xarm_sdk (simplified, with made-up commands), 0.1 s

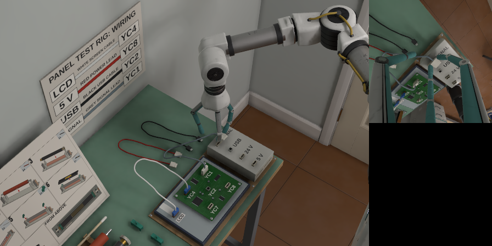R 533 -255 78, -10 1 -99, -99 -8 10, 47, tips 0 -51 199, 25 12 203, -10 6 199. Base. Camera 142 731 1437, 29 -56 -78, -89 -46 0
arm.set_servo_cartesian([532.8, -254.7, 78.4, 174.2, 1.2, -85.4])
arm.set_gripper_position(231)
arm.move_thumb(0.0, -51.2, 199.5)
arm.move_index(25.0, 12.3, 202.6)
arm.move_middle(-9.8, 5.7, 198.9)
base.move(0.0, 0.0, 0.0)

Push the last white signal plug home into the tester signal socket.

arm.set_servo_cartesian([531.4, -254.0, 79.3, 175.1, 1.5, -84.5])
arm.set_gripper_position(158)
arm.move_thumb(0.0, -51.6, 199.7)
arm.move_index(19.3, 10.4, 201.5)
arm.move_middle(-9.1, 5.2, 199.9)
base.move(-0.1, 0.1, 0.0)
